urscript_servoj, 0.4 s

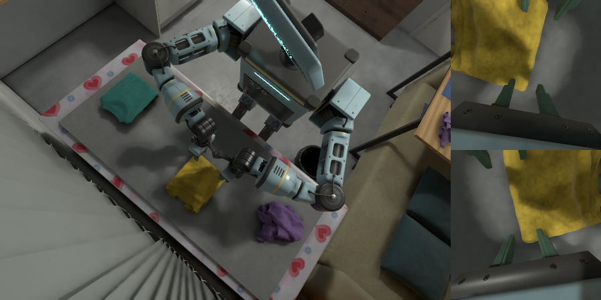R joints 106 28 -96 109 78 -77 -9, 453 -63 61, 15 11 -98, 99 2 15, 44. L joints 105 31 -94 112 77 -77 -8, 448 74 65, 16 -12 -98, -99 0 -16, 44. Torso joints 471. Base. Camera 708 81 1086, -32 -7 -95, -62 77 16
servoj([1.8530, 0.4935, -1.6735, 1.9105, 1.3685, -1.3383, -0.1520]) # right
rq_move(154) # right
servoj([1.8293, 0.5414, -1.6398, 1.9555, 1.3497, -1.3514, -0.1406]) # left
rq_move(154) # left
set_torso([0.471])
set_base([0.000, 0.000, 0.0000])

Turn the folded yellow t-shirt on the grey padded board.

servoj([1.8064, 0.4903, -1.6991, 1.9008, 1.3136, -1.3073, -0.1470]) # right
servoj([1.7819, 0.5393, -1.6657, 1.9460, 1.2940, -1.3192, -0.1375]) # left
rq_move(153) # left
